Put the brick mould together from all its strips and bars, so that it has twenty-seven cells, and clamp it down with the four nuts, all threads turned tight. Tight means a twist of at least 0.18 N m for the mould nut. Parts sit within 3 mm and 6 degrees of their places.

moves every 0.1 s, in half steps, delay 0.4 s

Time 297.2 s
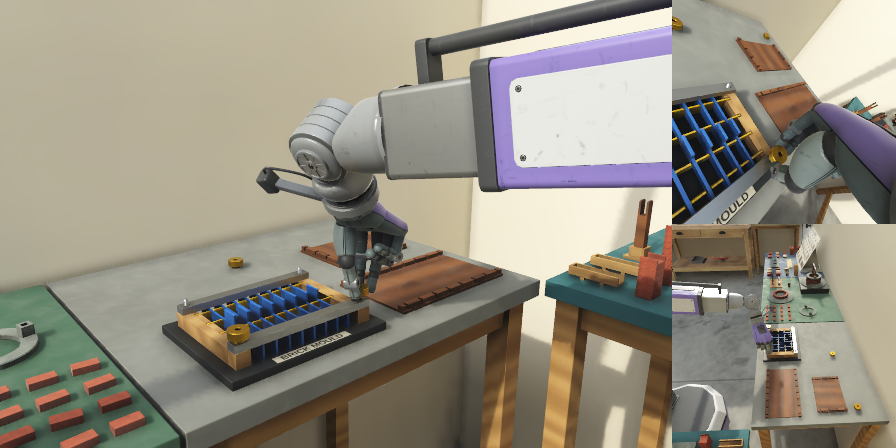C516 R506569425499600500553501585017t514531622i524564622m506562622r492528565l483531557e516515382

R502498504498514499500r499500500l500500501
R503498502498436499500t501499500i500501500m500500499r500500499l500500501
R504498498498398499500i500501500m500500499r500500499
R501498498501388498500t501498500i500504500m500503500
R501498498502388501500t500497499m500504500
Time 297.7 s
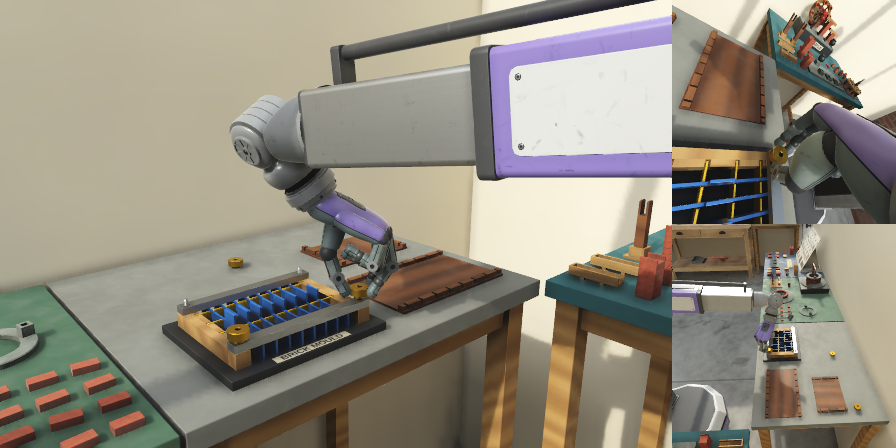C516 R506569426499600500599501513020t513529622i524565623m506564623r492528565l483531556e497516400

R503496500502386501500t500497499i500502500
R503496500502386501500i500499500m500501500
R503498500502390501500t500499500i500499500m500502500r500500503l500500506
R502498497500390503500i500501500r499502509l500500505
R504498498500394503500m501502500l500501509
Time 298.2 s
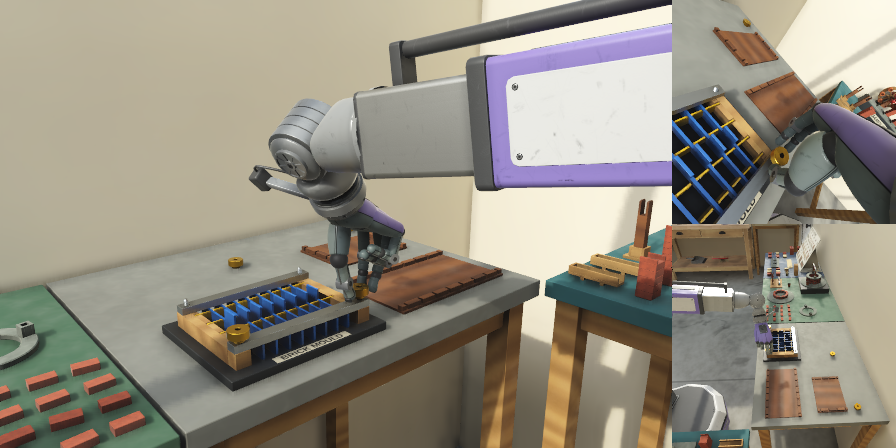C516 R506570426500600499551501586027t514526622i524569623m506567622r492528565l483531557e510515385

R504498501500396503500r500501505l500501505
R503498502500396503500t501500500r500501503l499501507
R500496503500394503500i500501500r500501503l499501506
R502496501500390503500l500500504
R502498501499390504500r500501502l500501502
